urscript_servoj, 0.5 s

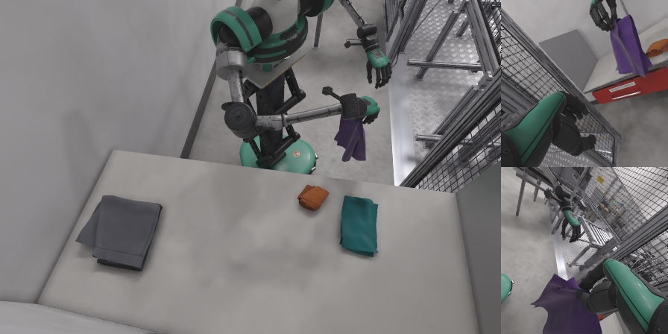R joints 68 41 -66 96 102 -65 -42, 456 -28 1119, 0 14 -99, 4 99 14, 0, tips 18 39 124, 20 54 126, 7 52 125, -12 48 122, -27 49 109. L joints -52 55 24 134 54 -24 -1, 355 272 1008, 33 -16 -93, -85 38 -37, 40, tips 15 -20 124, 21 -75 126, 4 -75 126, -13 -75 122, -28 -77 109. Torso joints 404. Base. Camera 709 -722 1950, -40 29 -87, 68 72 -8
servoj([1.1808, 0.7090, -1.1480, 1.6768, 1.7858, -1.1286, -0.7257]) # right
rq_move(255) # right
set_thumb([0.018, 0.039, 0.124]) # right
set_index([0.020, 0.054, 0.126]) # right
set_middle([0.007, 0.052, 0.125]) # right
set_ring([-0.012, 0.048, 0.122]) # right
set_little([-0.027, 0.049, 0.109]) # right
servoj([-0.9068, 0.9614, 0.4207, 2.3439, 0.9363, -0.4190, -0.0254]) # left
rq_move(149) # left
set_thumb([0.015, -0.020, 0.124]) # left
set_index([0.021, -0.075, 0.126]) # left
set_middle([0.004, -0.075, 0.126]) # left
set_ring([-0.013, -0.075, 0.122]) # left
set_little([-0.028, -0.077, 0.109]) # left
set_torso([0.404])
set_base([0.000, 0.000, 0.0000])

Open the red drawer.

servoj([1.2218, 0.7113, -1.1316, 1.6906, 1.8005, -1.1582, -0.6932]) # right
set_thumb([0.021, 0.075, 0.103]) # right
set_index([0.019, 0.030, 0.115]) # right
set_middle([0.005, 0.041, 0.119]) # right
set_ring([-0.012, 0.047, 0.122]) # right
servoj([-0.9065, 0.9487, 0.4332, 2.3519, 0.9506, -0.4280, -0.0440]) # left
set_little([-0.027, -0.077, 0.109]) # left
set_torso([0.384])
set_base([0.000, 0.000, 0.0003])
